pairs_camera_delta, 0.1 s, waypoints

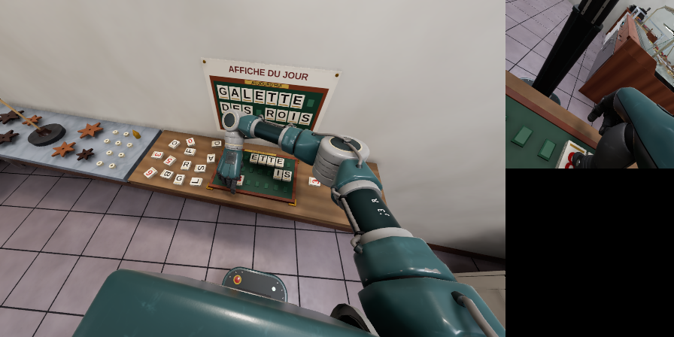R -61 57 617, -1 66 75, -21 74 -64, 31, tips 15 16 124, 15 79 125, 6 44 74, -10 40 66, -21 40 59. Base. Camera 1465, 0 -57 -82

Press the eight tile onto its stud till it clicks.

position x=+27 y=-8 z=-13 rotation rx=-2.0 ry=-0.4 rz=+0.4 grip=+4 thumb thumb_x=+0 thumb_y=-3 thumb_z=+1 index index_x=+0 index_y=+0 index_z=+0 middle middle_x=+0 middle_y=+0 middle_z=+0 ring ring_x=+0 ring_y=+0 ring_z=+0 little little_x=+0 little_y=+0 little_z=+0 | base forward=+0 left=+0 turn_left=+0.0
